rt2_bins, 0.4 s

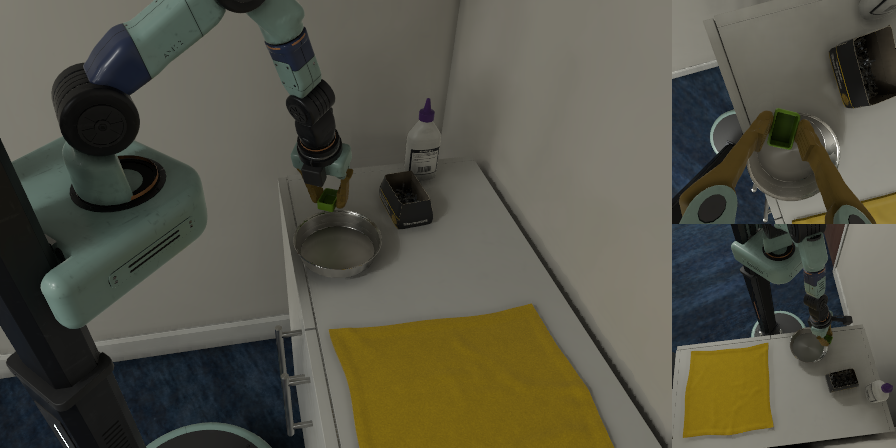R 366 -109 86, 29 8 -95, 25 -97 0, 29. Camera -254 -553 679, 62 43 -65, 57 -82 0

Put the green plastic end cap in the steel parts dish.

0 101 96 125 128 130 114 202
